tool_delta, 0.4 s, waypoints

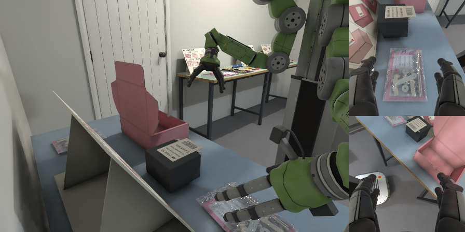R 135 194 857, -21 77 -60, -98 -18 10, 126, tips 18 -74 147, 18 74 147, -18 74 147, -18 -74 147. L 152 288 314, -35 71 61, 86 -1 51, 126, tips 18 74 147, 18 -74 147, -18 -74 147, -18 74 147. Base. Camera 1169, -1 36 93, 100 2 0

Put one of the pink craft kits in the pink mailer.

R500500500500500500500 L482495553501499500500 B500500500
